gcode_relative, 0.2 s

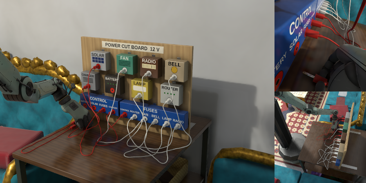R 730 107 0, 35 2 -94, -16 -98 -7, 0, tips 22 42 127, 24 70 130, 8 53 78, -14 49 70. Base. Camera -471 -949 694, 81 50 -31, 52 -85 -1

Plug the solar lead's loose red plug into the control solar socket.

G91 G1 X-3.9 Y0.4 Z16.4 A-0.5 B-0.1 C0.0 S0.0
